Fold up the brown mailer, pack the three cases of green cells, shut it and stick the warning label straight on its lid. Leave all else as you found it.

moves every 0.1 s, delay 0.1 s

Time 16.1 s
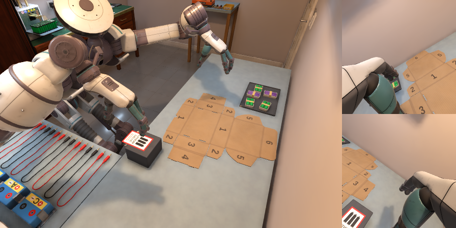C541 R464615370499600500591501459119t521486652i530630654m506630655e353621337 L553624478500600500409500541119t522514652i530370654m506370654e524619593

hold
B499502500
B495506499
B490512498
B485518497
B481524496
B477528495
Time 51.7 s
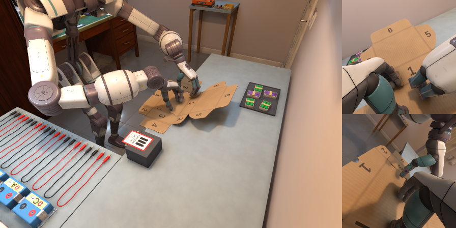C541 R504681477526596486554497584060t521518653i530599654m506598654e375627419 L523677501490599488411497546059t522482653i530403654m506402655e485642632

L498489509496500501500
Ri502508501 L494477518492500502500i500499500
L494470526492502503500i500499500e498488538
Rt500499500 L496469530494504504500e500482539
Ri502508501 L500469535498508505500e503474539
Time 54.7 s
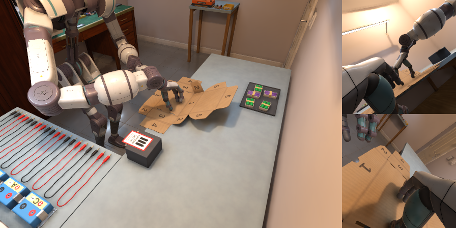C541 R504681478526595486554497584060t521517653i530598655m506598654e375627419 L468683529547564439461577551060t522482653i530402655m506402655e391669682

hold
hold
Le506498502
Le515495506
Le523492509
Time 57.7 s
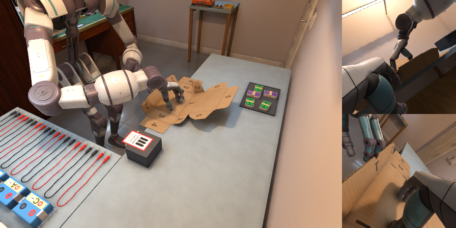C541 R504681478526595486554497584061t521517653i530599654m506598654e375627419 L476685516547579460439562550046t521475653i530409655m505409655e423674666

Ri503505501 L507484495513497515500m500496500
Ri503504501 L509485495513498516500
L511486495513498516500
L514487494513499515500e539496464
L516487494512499515500e538494463
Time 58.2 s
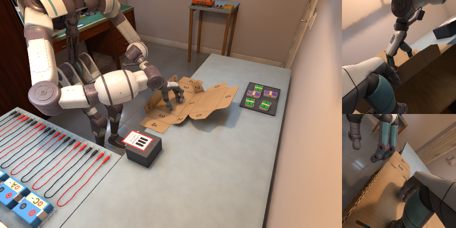C541 R504681478527595486554497584061t521517653i530599655m506598654e375627419 L479678515525595480425532558046t521475653i530409655m505408654e440674650

L521488495511499514500m501498501e536492466
L524490495510499512500e532492468
Ri504504500 L526492496509499511500e529491472
Ri504503500 L527494495508499510500e525490475
L525498495506499507500e519492480
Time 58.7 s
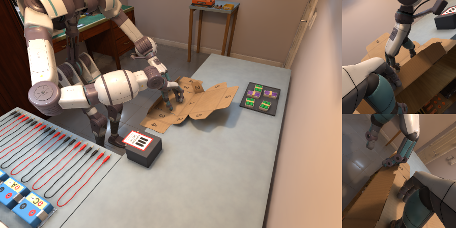C541 R504681478527595486554497584061t522517653i530599654m506598654e375627419 L488673513505600496421506561045t521475653i530409655m507410654e455670635

L519502497504500505500m499496501e512494489
L501499510500504501500e503496513
L487492525497508497500e495494538
Ri503502501 L480491535495510495500m499498500e489491556
L484493538494511494500
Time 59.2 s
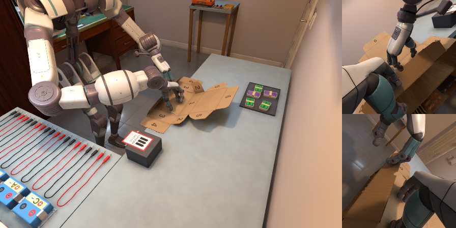C541 R505681478526595486554497584061t522518653i530599654m506598654e376627419 L486670520505600495428507569047t521475653i530409655m506407655e456666645

Ri502502501 L495499538492513494500m499500500
L504505538491514495500
Ri502502501 L509507539490514495500m500501500
L510507540490515495500m500501499
L510507540490515495500
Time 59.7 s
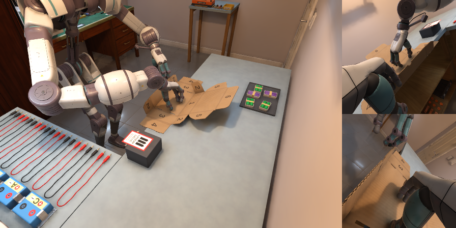C541 R505681478527595486554497584060t521518653i530598655m506598654e375627419 L487671538512597478449525582046t521475653i530409655m505408655e449649682

Ri503502501 L510507540490515495500m500501500
L510508539490515494500
L510508537490514495500m501501500
L508506525493508497500
hold
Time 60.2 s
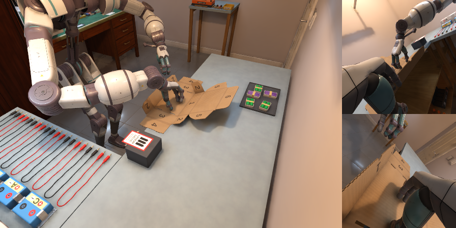C541 R505681478527595486554497584060t522518653i530598655m506598654e375627419 L491673555513591460472542586046t521475653i530409655m506409654e448616708

hold
hold
L509511495501501500500t500502500i500498500m500498500
L517521491t500505500i500495500m500494500
L522523487500500501500t500507500i500493500m500493500
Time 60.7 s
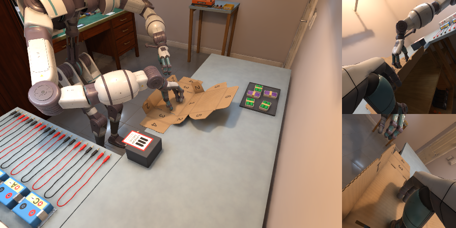C541 R504681478527595486554497584060t522518653i530599655m506598654e375627419 L493677553513591460473542587049t521477653i530407655m506407654e450618705

L523518486500499503500
L525510485501498505500m500497500
L527502483502495508500m499498500
Ri503502500 L525497481502492509500m499498500
L520495479501488510500
